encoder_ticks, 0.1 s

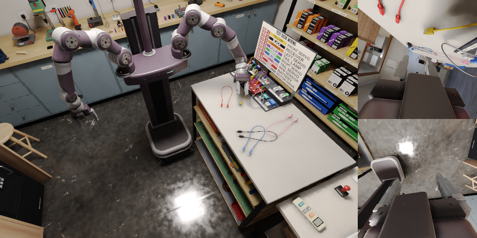R joints 60 30 22 106 0 22 -60, 238 -499 121, 0 0 -100, 0 -100 0, 94. L joints 64 30 75 44 -105 -62 -134, 404 461 102, 78 -35 -52, 30 94 -17, 46. Torso joints 772. Base. Camera 1115 -183 978, -61 17 -78, 36 93 -8
2733,2388,2301,3257,2049,2296,1362,94,2777,2395,2903,2554,848,1339,521,46,772,0,0,2048

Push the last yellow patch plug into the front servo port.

2733,2387,2301,3257,2048,2295,1363,94,2755,2488,2820,2482,704,1316,492,46,772,0,0,2048
